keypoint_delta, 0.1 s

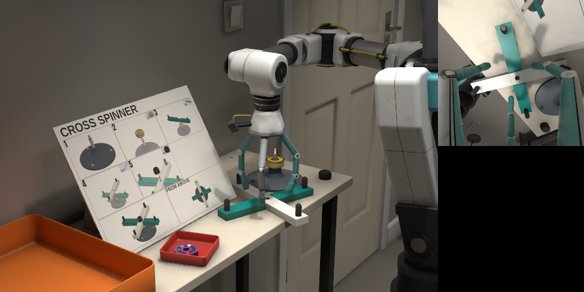R 102 631 1481, 0 100 0, 21 0 98, 104, tips 0 -59 199, 51 29 200, -50 29 199. Base. Camera 1476, 0 33 94, 100 1 0

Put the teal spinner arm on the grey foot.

R500503500501501504499501495t500503500i498499500m502499500 B500500500
